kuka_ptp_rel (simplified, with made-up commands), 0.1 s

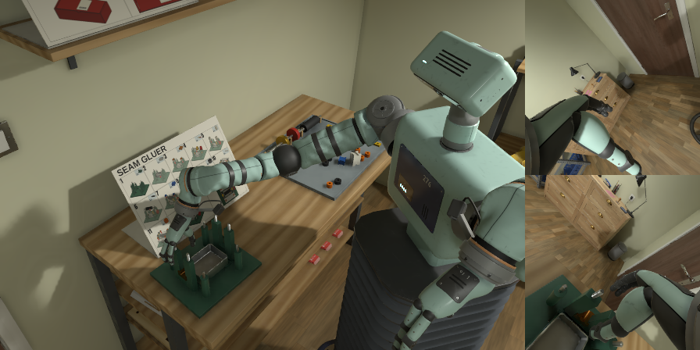R joints 60 23 -24 58 72 -84 12, 643 -135 145, -5 -3 -100, 81 58 -6, 63, tips 12 2 105, 17 78 106, 3 77 105. L joints 116 119 -71 128 137 -115 92, 318 392 476, 0 0 -100, -94 -34 0, 81, tips 13 10 103, 18 -89 104, 3 -90 105. Torso joints 309. Base. Camera 608 659 992, -18 -77 -61, -97 23 0

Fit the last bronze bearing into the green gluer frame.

R: PTP_REL {A1 -0.91, A2 2.20, A3 0.78, A4 5.19, A5 2.53, A6 -4.22, A7 3.58}
R: GRIP(67.8)
L: PTP_REL {A1 0.02, A2 -0.03, A3 0.06, A4 0.04, A5 0.07, A6 -0.08, A7 0.11}
